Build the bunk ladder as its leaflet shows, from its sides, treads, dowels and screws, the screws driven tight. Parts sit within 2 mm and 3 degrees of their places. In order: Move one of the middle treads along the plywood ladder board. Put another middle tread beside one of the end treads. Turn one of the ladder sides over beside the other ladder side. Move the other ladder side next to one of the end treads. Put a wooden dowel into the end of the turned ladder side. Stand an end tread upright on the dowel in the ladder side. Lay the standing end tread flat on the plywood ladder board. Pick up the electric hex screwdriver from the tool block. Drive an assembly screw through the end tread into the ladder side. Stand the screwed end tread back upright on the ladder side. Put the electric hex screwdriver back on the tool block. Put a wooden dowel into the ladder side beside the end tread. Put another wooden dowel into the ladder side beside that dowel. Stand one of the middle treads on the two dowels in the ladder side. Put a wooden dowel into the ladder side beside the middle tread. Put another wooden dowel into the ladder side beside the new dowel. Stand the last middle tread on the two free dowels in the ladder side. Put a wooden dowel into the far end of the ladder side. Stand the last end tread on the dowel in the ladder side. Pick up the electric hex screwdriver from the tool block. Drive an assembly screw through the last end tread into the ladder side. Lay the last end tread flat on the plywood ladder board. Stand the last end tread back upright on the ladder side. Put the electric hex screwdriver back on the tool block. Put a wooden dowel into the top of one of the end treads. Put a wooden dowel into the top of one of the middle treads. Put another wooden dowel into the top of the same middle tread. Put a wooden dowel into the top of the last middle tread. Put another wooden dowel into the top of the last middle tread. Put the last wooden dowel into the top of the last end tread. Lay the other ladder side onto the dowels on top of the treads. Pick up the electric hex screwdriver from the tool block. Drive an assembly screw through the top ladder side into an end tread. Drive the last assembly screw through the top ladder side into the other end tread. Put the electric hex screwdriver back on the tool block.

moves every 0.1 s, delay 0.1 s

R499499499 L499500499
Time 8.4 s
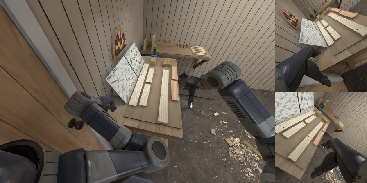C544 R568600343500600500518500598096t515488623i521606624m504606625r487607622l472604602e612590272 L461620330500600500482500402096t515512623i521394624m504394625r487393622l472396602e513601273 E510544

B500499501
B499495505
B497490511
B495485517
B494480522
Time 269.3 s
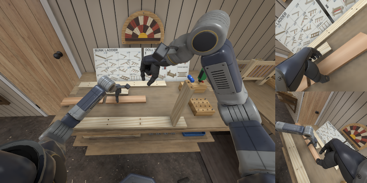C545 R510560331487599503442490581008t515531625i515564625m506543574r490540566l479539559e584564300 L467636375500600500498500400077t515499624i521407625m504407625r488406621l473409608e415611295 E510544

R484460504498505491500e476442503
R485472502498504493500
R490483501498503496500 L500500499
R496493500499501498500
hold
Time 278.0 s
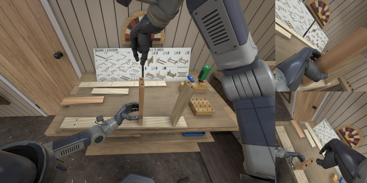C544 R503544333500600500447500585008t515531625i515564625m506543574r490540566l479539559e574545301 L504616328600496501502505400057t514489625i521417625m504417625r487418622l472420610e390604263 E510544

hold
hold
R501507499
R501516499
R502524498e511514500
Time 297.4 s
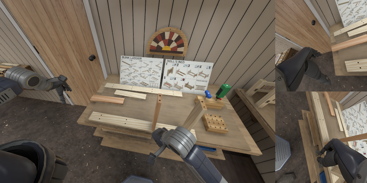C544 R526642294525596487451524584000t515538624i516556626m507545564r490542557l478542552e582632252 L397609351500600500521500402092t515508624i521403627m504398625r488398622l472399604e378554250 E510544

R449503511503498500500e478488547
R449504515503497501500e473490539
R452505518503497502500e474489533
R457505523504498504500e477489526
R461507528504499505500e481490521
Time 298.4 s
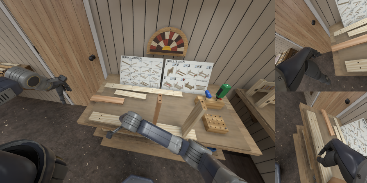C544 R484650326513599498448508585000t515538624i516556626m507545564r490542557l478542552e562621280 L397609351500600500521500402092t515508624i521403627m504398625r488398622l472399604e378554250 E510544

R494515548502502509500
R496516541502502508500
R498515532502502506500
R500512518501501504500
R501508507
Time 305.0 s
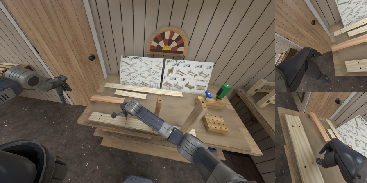C545 R479653350496600505456494589006t516532625i515563626m506544574r490540566l479539560e559619282 L397609351500600499521499402092t515508624i521403627m504398625r488398622l472399604e378554249 E510544

R505467497509512508500e506506493
R506466497510513508500e505505494
R509463499510512508500
R513459501510512508500
R518456503510511507500
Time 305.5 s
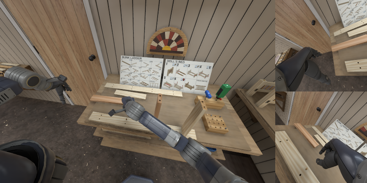C544 R482634350484596524479473594008t515530625i515563626m506544574r490540566l479539560e561622279 L397609351500600500521499402092t515508624i521403627m504398625r488398622l472399604e378554250 E510544

R522455505509509504500
R526457507507507502500
R529459509506505500500e510489510
R531461509505503499500e514487511
R535462509504501497500
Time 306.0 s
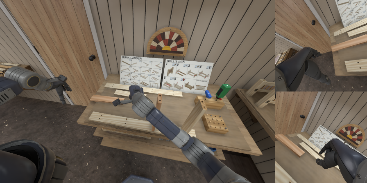C544 R495611355483590540493458591008t515530625i515563626m506544574r490540566l479539560e566619282 L397609351500600500521500402092t515508624i521403627m504398625r488398622l472399604e378554250 E510544

R537464508503499495500
R539466507503498493500
R541468506502497492500
R543471504502496492500
R545474502501496492500e527485503
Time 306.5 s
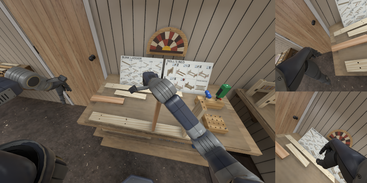C544 R516592360492589544486455588008t515530625i515563626m506544574r490540566l479539560e576611286 L397609351500600500521500402092t515508624i521403627m504398625r488398622l472399604e378554250 E510544

R547477500501496491500e529485500
R549479499500495491500
R550483496500495492500
R550488494500495492500
R551493492499495492500
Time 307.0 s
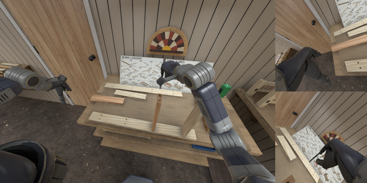C544 R542581360502589545471457586008t515530625i515563626m506544574r490540566l479539560e591605283 L397609351500600500521500402092t515508624i521403627m504398625r488398622l472399604e378554250 E510544

R552497490498495493500
R552503488497495494500e524502477
R551509487497496495500e521505475
R550514487497497496500e516508474
R548518487496497497500e512510475
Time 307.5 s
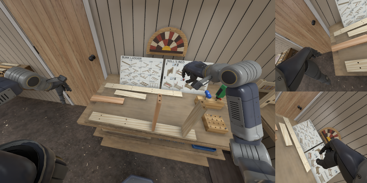C544 R569583354509590542459465584008t515530625i515563626m506544574r490540566l479539560e603607271 L397609351500600500521500402092t515508624i521403627m504398625r488398622l472399604e378554250 E510544

R546521487495498498500e509511476
R543525486495498499500e506512477
R542528487495498500500e504511477
R541530488495499500500
R539532488494500501500
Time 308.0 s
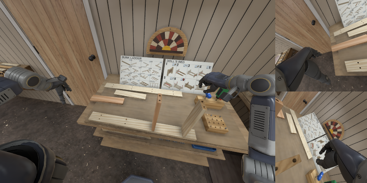C544 R594596348509593534455473585008t515530625i515563626m506544574r490540566l479539560e606613258 L397609351500600500521500402092t515508624i521403627m504398625r488398622l472399604e378554250 E510544

R537535489494500501500
R537536489494500501500
R536537489493500502500
R535538490493500502500
R534540491493500502500
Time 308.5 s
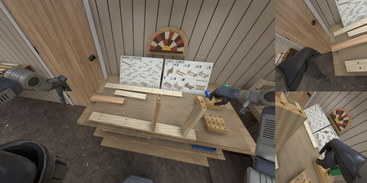C544 R614616342506597523455482588008t515530625i515563626m506544574r490540566l479539560e605617251 L397609351500600500521500402092t515508624i521403627m504398625r488398622l472399604e378554250 E510544

R532541492493501502500
R531542493493501502500
R530542493493501502500
R530542493493501502500e507493501
R528540493493501502500
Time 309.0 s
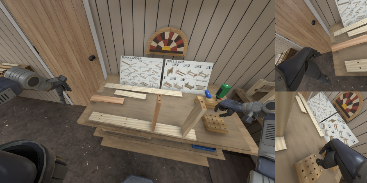C544 R630640338502600510457492590008t515530625i515563626m506544574r490540566l479539560e607616250 L397609351500600500521500402092t515508624i521403627m504398625r488398622l472399604e377554250 E510544

R527537493493502501500
R519527495495501501500
R512516497
R505507498499500500500
R501501499
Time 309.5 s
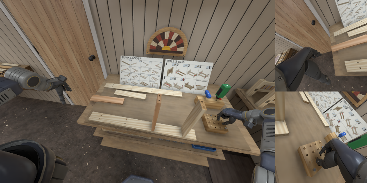C544 R641655335499600501458499591008t515530625i515563626m506544574r490540566l479539560e609612253 L396609351500600500521500402092t515508624i521403627m504398625r488398622l472399604e377554250 E510544

hold
hold
hold
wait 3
R499499499
hold
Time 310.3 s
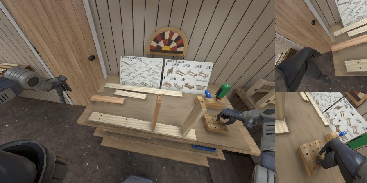C544 R641655335499600500458500591008t515530625i515563626m506544574r490540566l479539560e609612253 L397609351500600500521500402092t515508624i521403627m504398625r488398622l472399604e377554250 E510544

hold
hold
R500504500
R500509500
R499511500
R499510499
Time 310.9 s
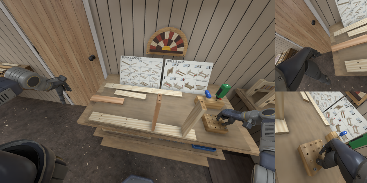C544 R641657335499600500458500591008t515530625i515563626m506544574r490540566l479539560e608613253 L397609351500600500521500402092t515508624i521403627m504398625r488398622l472399604e377554250 E510544

R500506499
hold
Rt500500499
hold
hold
Ri500500499
